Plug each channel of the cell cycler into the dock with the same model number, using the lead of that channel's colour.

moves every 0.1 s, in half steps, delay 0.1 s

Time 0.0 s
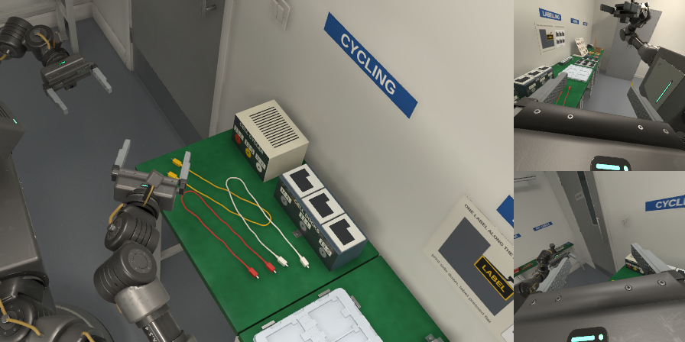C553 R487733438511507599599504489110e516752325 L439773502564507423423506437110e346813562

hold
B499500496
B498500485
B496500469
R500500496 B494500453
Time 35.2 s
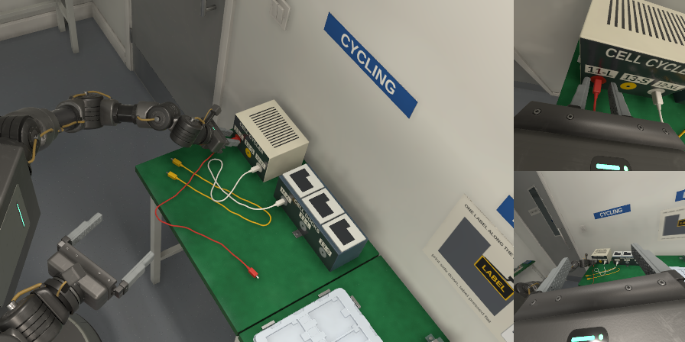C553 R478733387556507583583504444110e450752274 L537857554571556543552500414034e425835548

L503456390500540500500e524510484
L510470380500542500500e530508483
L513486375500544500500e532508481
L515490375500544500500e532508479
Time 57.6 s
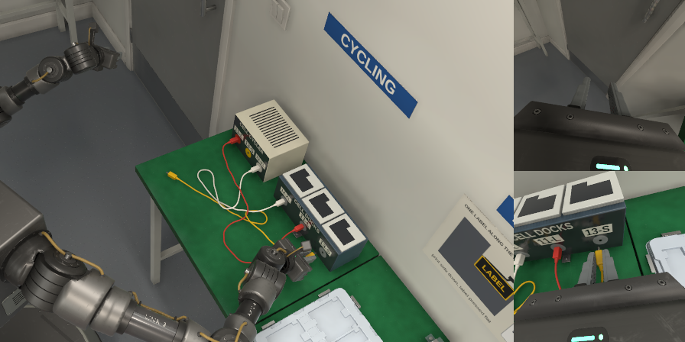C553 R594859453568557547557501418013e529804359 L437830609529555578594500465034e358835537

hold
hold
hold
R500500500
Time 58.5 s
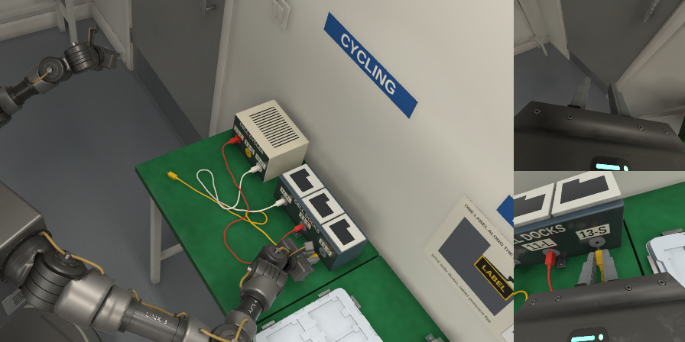C553 R597861455569557544554500416013e530807363 L437830609529555578594500465034e358835537

R513500509
R517498510
R519500512
R523500514
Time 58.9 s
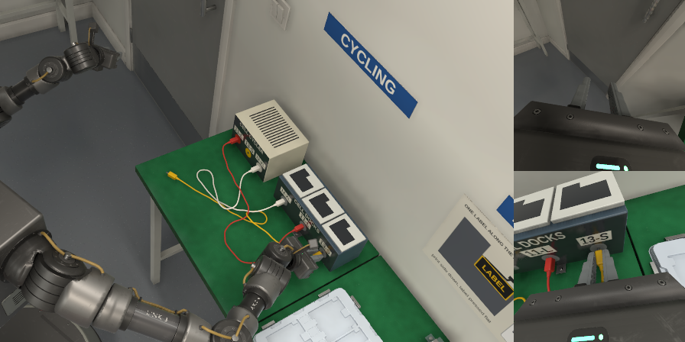C553 R600861456569557544554500416013e530808365 L437830609529555578594500465034e358835537

R526500517
R525500515
R525500515
R519500512502500496500 L506504505
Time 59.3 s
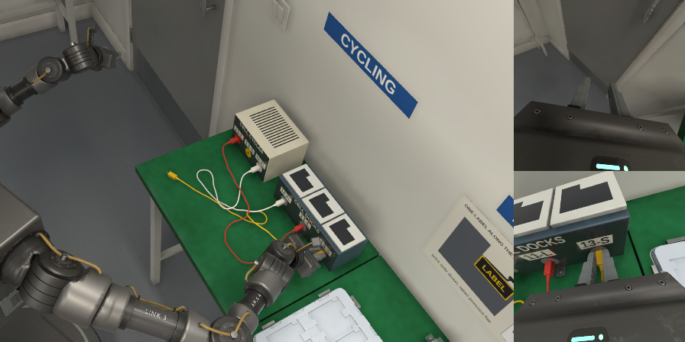C553 R601861457569558544554500416013e530809368 L436830609530555578594499465034e358835537

R511500507
R504500502
R500500500 L502504502
R498500500
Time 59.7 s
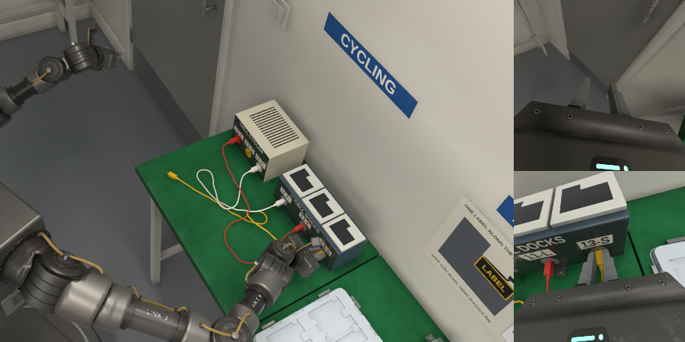C553 R601861457569557544554500416013e530808367 L437830609529555578594500465034e358835537

R498500500 L502500500
hold
hold
hold
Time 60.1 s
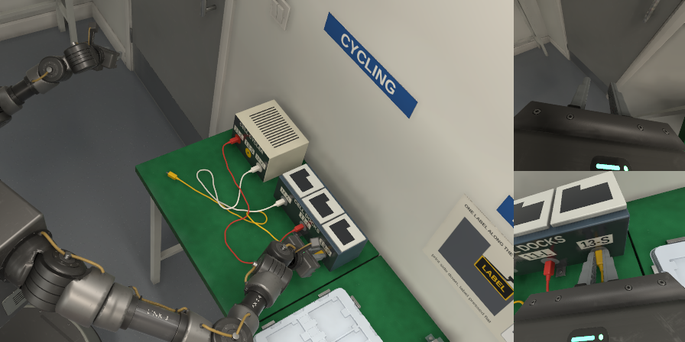C553 R601861457570556544554500416013e530808367 L437830610529555578594500465034e358835537

R498500500500500500521
hold
hold
hold
hold
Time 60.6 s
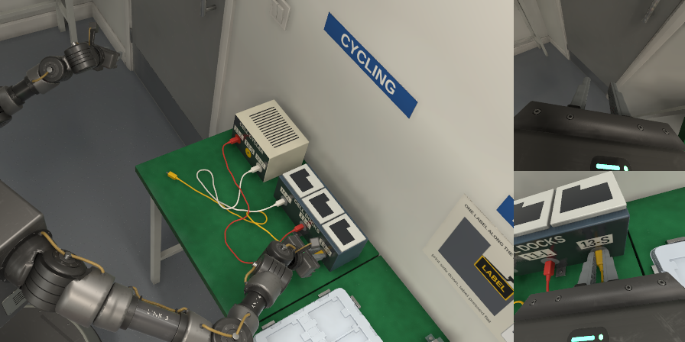C553 R601861457570556544554500416013e530808366 L437830610529555578594500465034e358835537

hold
hold
hold
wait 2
R490478497500496500500
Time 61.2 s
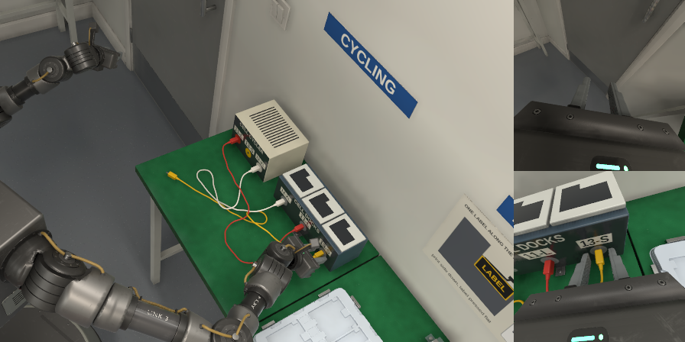C553 R601861457570556544554500416034e530808366 L437830610529555578594500465034e358835537

R478460498500490500500
R459446506500478500500
R440452518500468500500
R429460529500462500500
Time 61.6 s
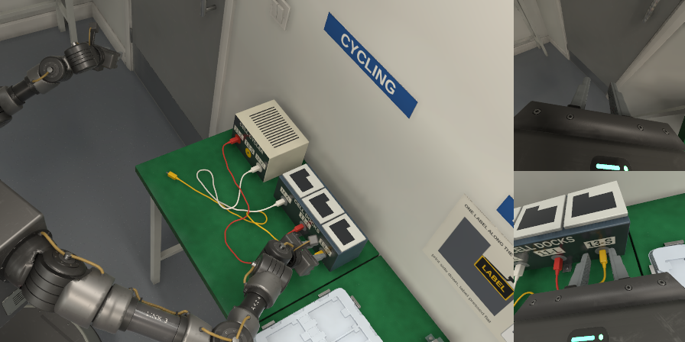C553 R597855457567556549559500419034e530805362 L437830610529555578594500465034e358835537

R424472536500458502500
R423482542500458502500
R423486544500458500500
R421490546500458500500
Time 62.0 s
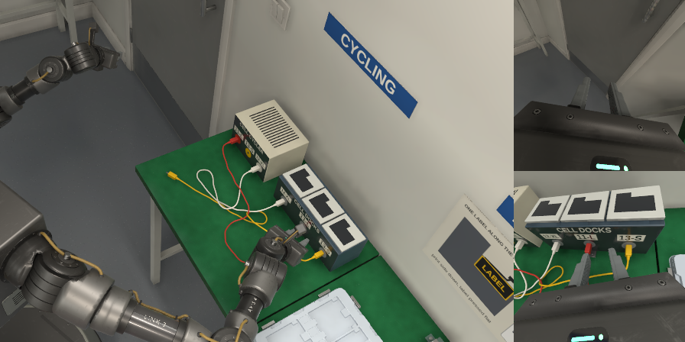C553 R583848464551557565578500438034e530801358 L437830610529555578594500465034e358835537

R421492548500458500500
R421494548500458500500e505498513
R423496546500460500500e506498519
R423498548500460502500
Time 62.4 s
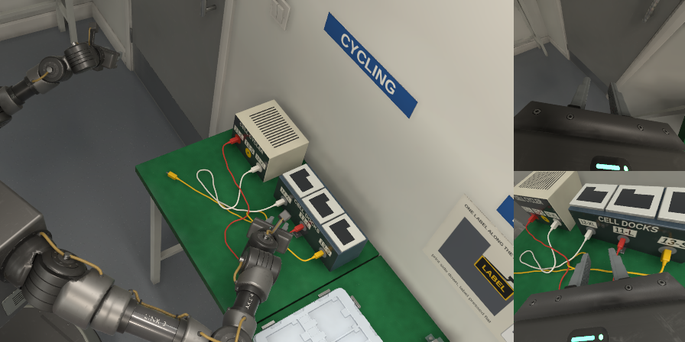C553 R567847473532556576592500462034e531801359 L437830610529555578594500465034e358835537

R423500548500458502500
R423502548500458500500
R423502548500458500500
R423502548500460500500
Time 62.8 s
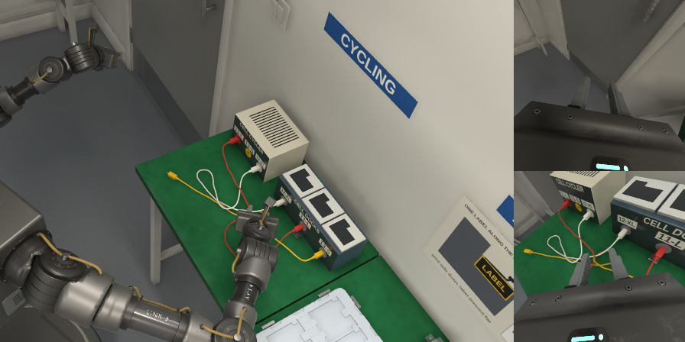C553 R552847482509557582599500489034e532802365 L437830610529555578594500465034e358835537

R425502549500460500500
R425504549500460500500
R424504551500458500500
R425506549500458500500
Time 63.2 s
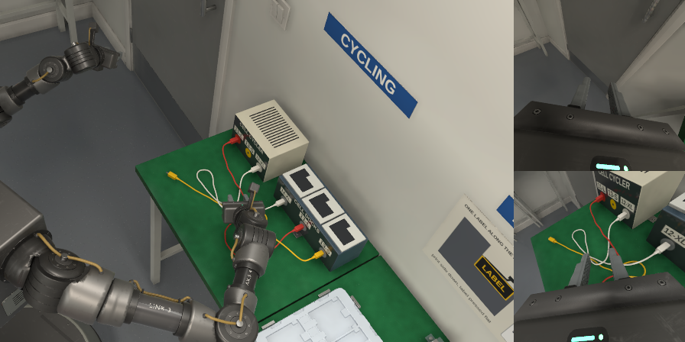C553 R538847492487557581599500516034e533804374 L437830610529555578594500465034e358835537

R423506548500458500500
R425508549500460500500
R422510550500460502500
R425512549500460500500
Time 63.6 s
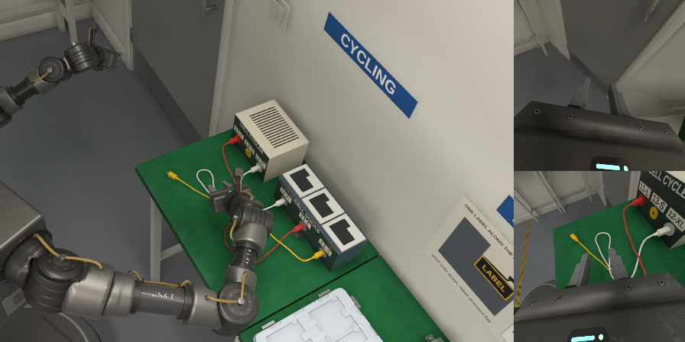C553 R523849502465557575590500543034e533806389 L437830610529555578594500465034e358835537

R425514549498460500500
R427516549498460500500
R427518549500460500500
R427526547500460500500
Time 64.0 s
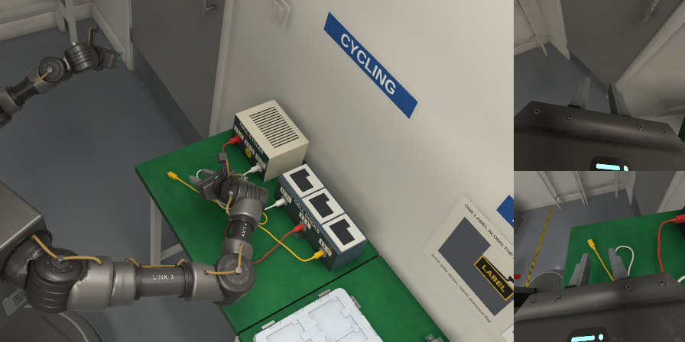C553 R508851511446557562575500566034e531805407 L437830610529555578594500465034e358835537

R433532543500460500500
R451534531500468500500
R472532519500480498500
R487522507500490498500
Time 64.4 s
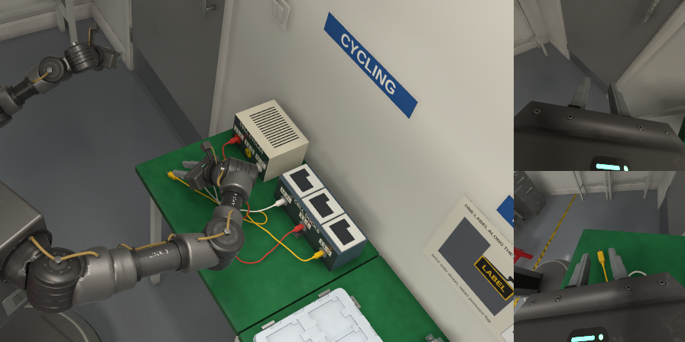C553 R495857520432556546556500583034e524802428 L437830610529555578594500465034e358835537

hold
L500500498
hold
hold
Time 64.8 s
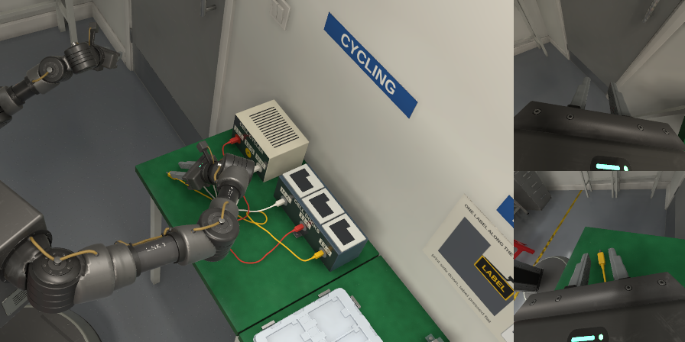C553 R494860520430557543552500585034e522802432 L437830609529555578594500465034e358835537

R494512503
R487524507
R483536508
R485538509500498500500
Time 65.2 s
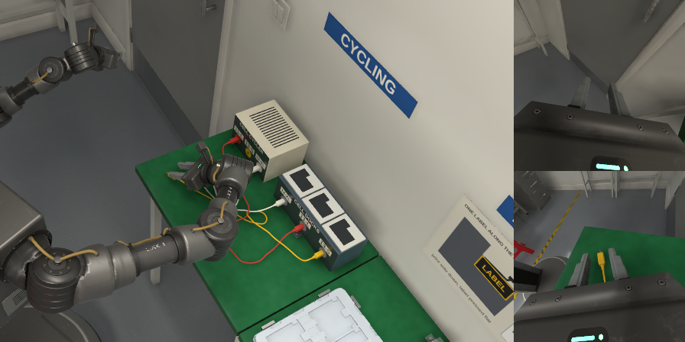C553 R493862521430557543552500585034e521803432 L437830609529555578594500465034e358835537

R489532505
R496522502
R498510500
hold
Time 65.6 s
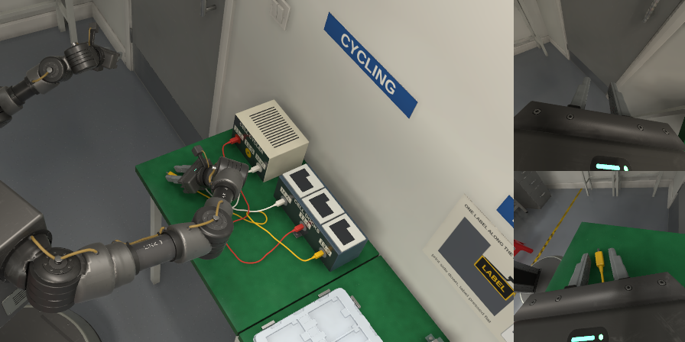C553 R491868522430557542551500586034e518806435 L437830610529555578594500465034e358835537

R500500500
hold
hold
R500500500500500500466
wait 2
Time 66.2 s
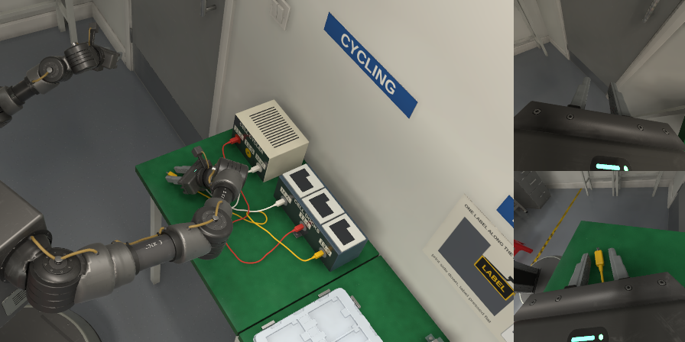C553 R491869522430557543552500586034e518807435 L437830610529555578594500465034e358835537

hold
hold
hold
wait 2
R500484500500506500500
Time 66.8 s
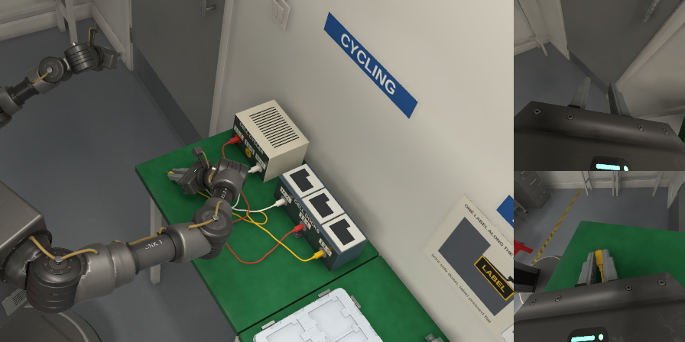C553 R491869522430557543552500586013e518807435 L437830610529555578594500465034e358835537

R500470500500512500500
R504460500500524500500
R510460501500532502500
R520460504500540502500
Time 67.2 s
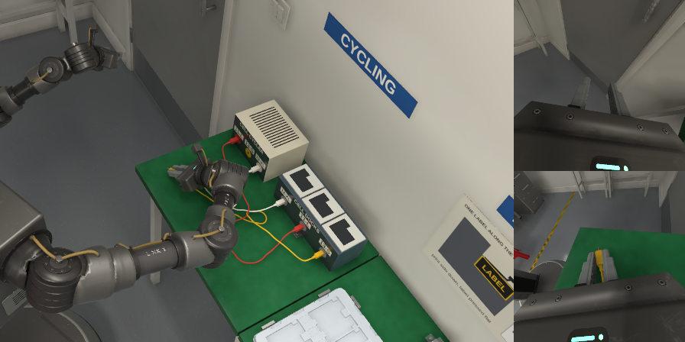C553 R491864523435557550560500580013e521807429 L437830610529555578594500465034e358835537

R525464507500540500500
R529470509502542500500
R533476511502540500500
R535482510500540500500
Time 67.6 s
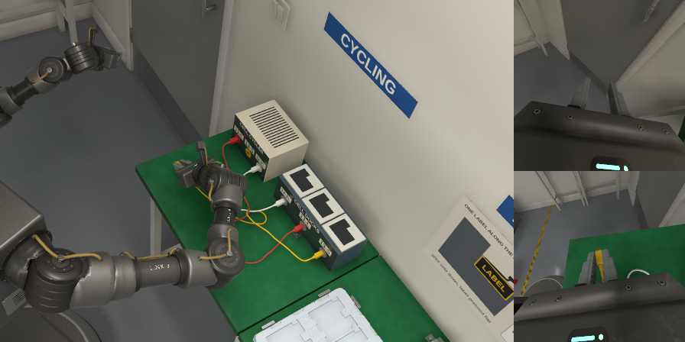C553 R496857524450557566580500560013e526811417 L437830610529555578594500465034e358835537

R537484512500540500500
R539486512500542500500
R539488512502542500500
R541490512502540500500
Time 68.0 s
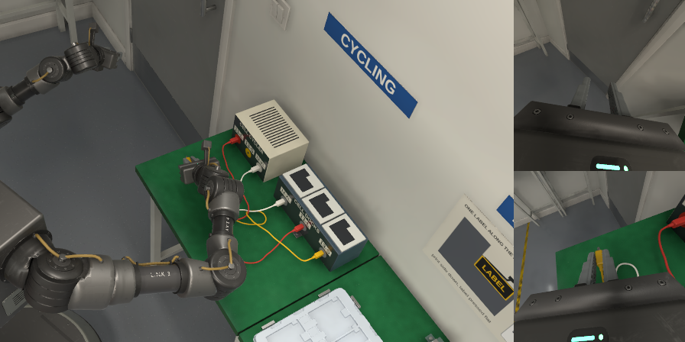C553 R503854526470557577593500536013e527814411 L437830610529555578594500465034e358835537

R541494510500540500500
R541496512500540500500
R539496512500540500500
R539496514500542500500
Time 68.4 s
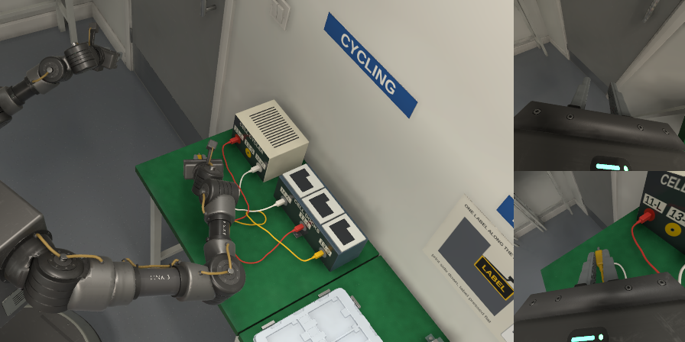C553 R512853529492557582600501510013e526816409 L437830609529555578594500465034e358835537

R539498512500542500500
R539500512500540498500
R541502512500540498500
R541502514500540500500
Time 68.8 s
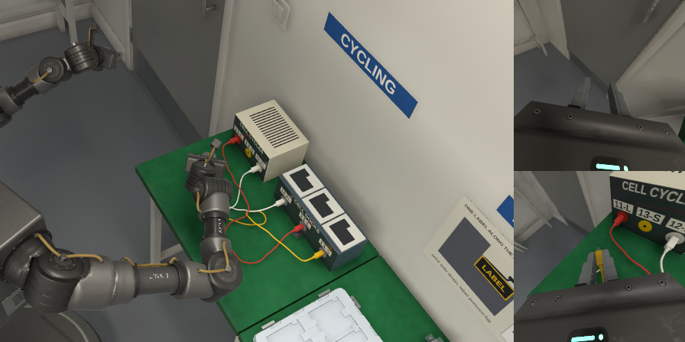C553 R519852531515556581598500482013e525818412 L437830609529555578594500465034e358835537

R539502514500540500500
R539504514500542500500
R541504514500542498500
R541508512500542500500
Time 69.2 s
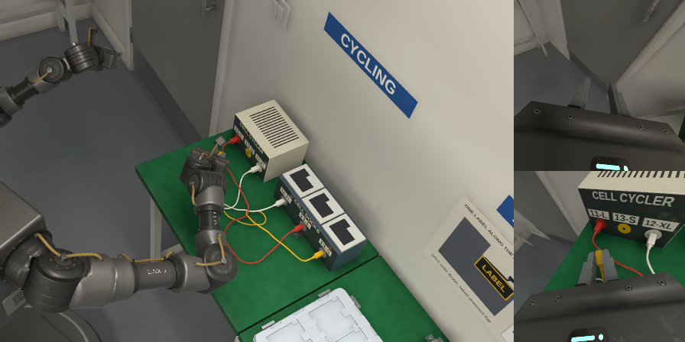C553 R527853534536557574590501456013e522820418 L437830609529555578594500465034e358835537

R539508512500540500500
R537512514500540500500
R537514514500540498500
R533520513500542498500
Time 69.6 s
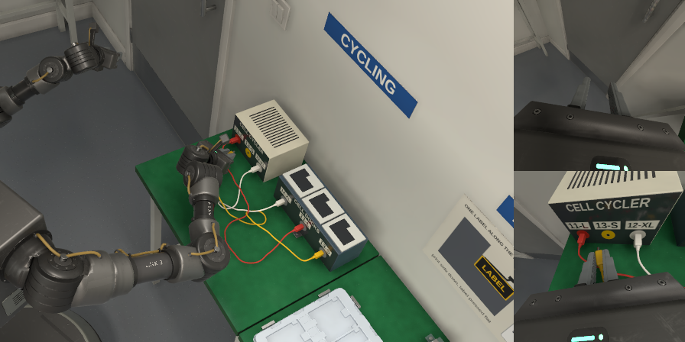C553 R535855536555557562574501433013e517821426 L437830609529555578594500465034e358835537

R529524513500540500500
R521522510500530500500
R515520508500522500500
R508512503
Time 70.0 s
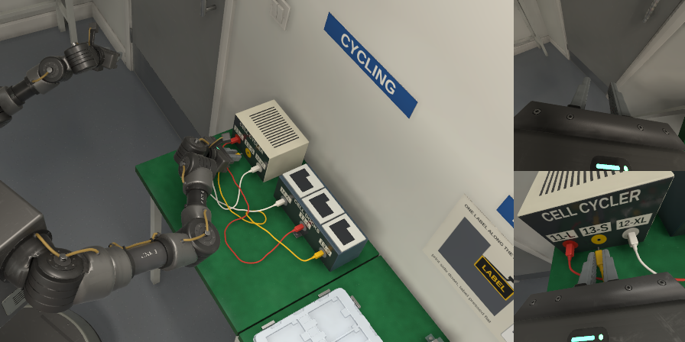C553 R541860539568557547557500418013e511821436 L437830610529555578594500465034e358835537

hold
hold
hold
R508500505
R515500510498500500500
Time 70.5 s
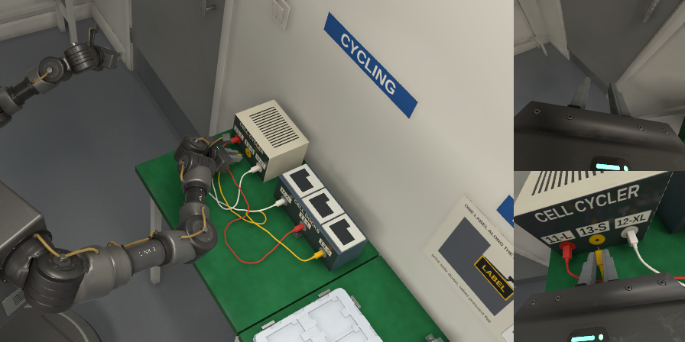C553 R541861539569556545554501416013e509821438 L437830609529555578594500465034e358835537

R517498512
R515498512
R515498510
R517500510
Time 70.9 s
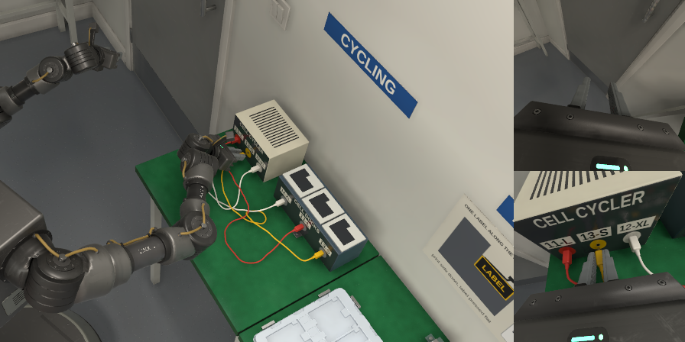C553 R544861541569557544554500416013e508820441 L437830610529555578594500465034e358835537

R519500512
R523500514
R526500517502500500500
R530500519
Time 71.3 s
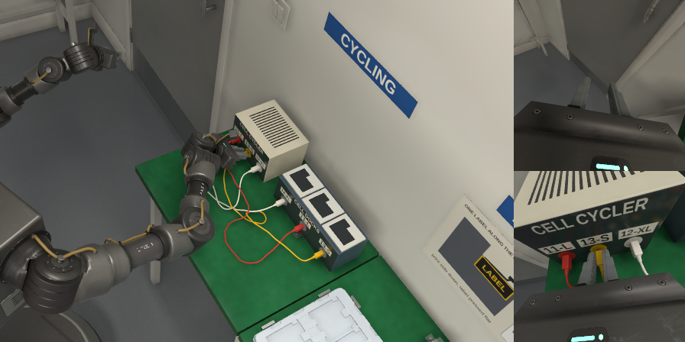C553 R546861542569558544554499416013e507818443 L437830609529555578594500465034e358835537

R525500515
hold
R517500510
R508500503
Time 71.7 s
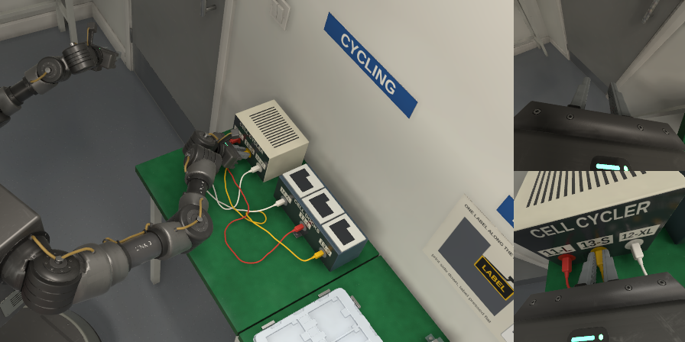C553 R547861543569558543554499416013e507818444 L436830609529555578594500465034e358835537

R502500500
R498500498
hold
hold
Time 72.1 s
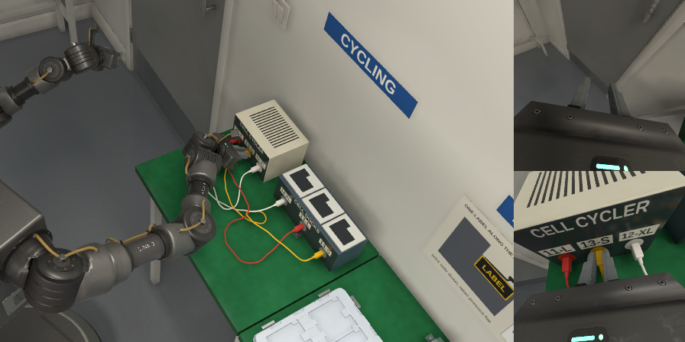C553 R547861543569557544554500416013e508818442 L437830610529555578594500465034e358835537

hold
hold
R498500500500500500521
hold
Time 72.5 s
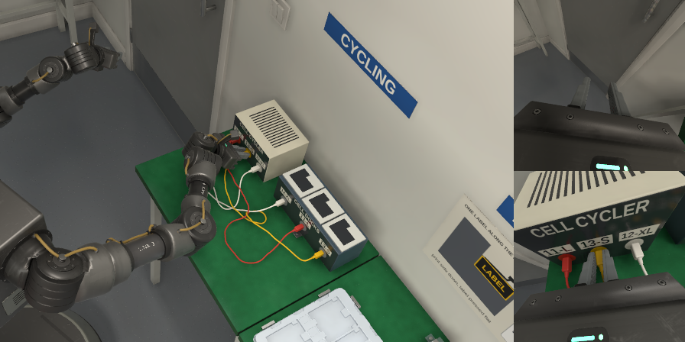C553 R547861543569557544554500416013e508818442 L437830610529555578594500465034e358835537

hold
hold
hold
hold
R492476495
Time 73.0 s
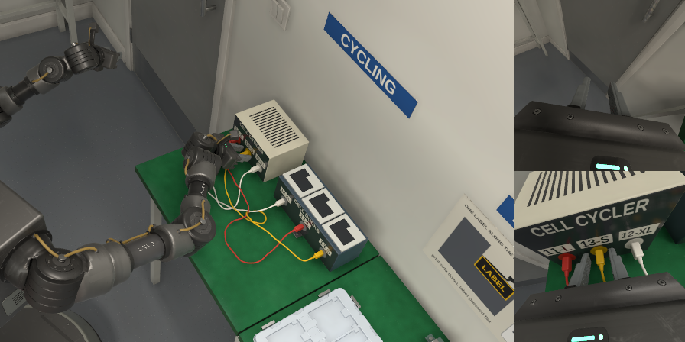C553 R547861543569557544554500416034e508818442 L437830610529555578594500465034e358835537

R483450490500496500500
R474426483500484502500
R468412477500470502500
R461400472500460500500
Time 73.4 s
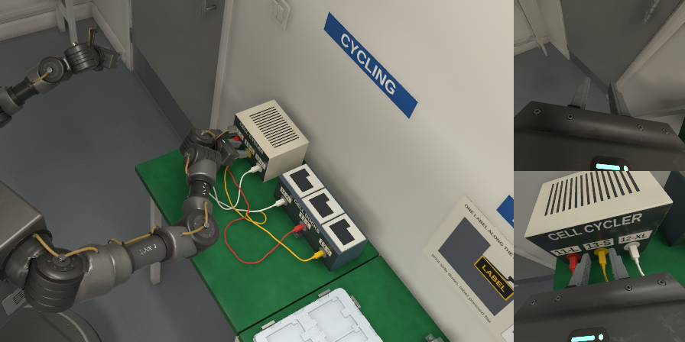C553 R544853541567557547557500418034e511818439 L437830610529555578594500465034e358835537

R457400471500458500500
R462418476500466500500e508510479
R472442481500476500500e499510492
R483472490
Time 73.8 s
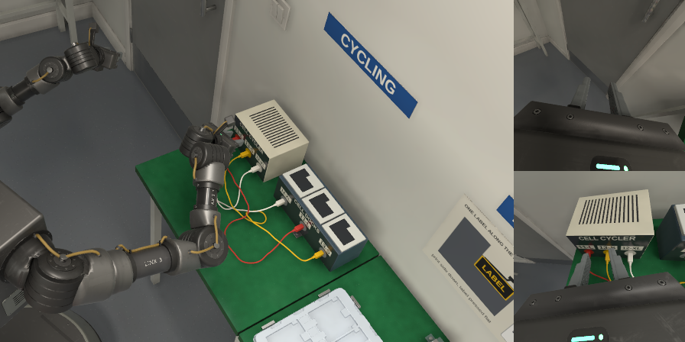C553 R536834536553557563576501435034e515819431 L437830609529555578594500465034e358835537

R494488497
hold
hold
hold
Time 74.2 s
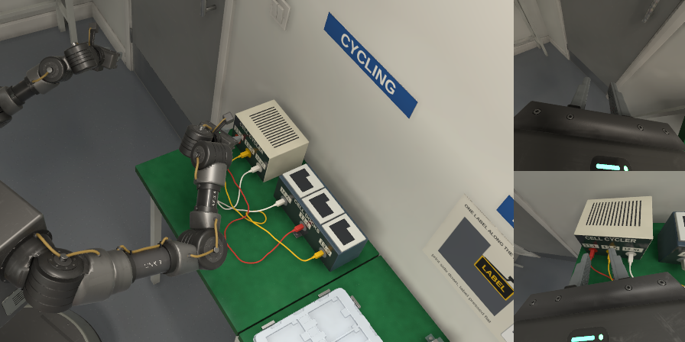C553 R534831535550557565579500439034e515820431 L437830610529555578594500465034e358835537

hold
hold
hold
hold
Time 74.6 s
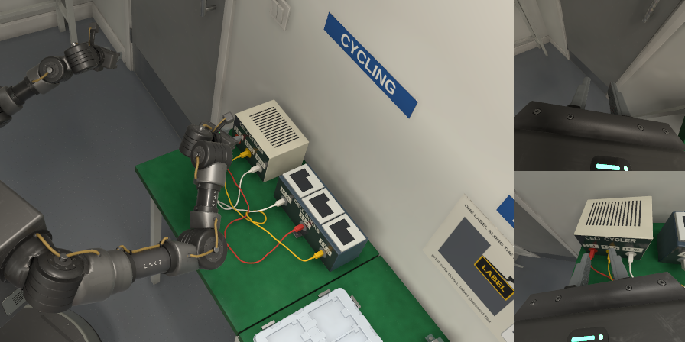C553 R534831535550557565579500439034e515820431 L437830610529555578594500465034e358835537

hold
hold
hold
hold
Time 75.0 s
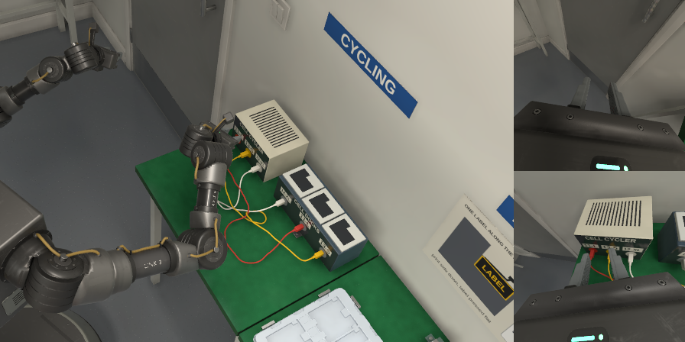C553 R534831535550557565579500439034e515820431 L437830610529555578594500465034e358835537

done
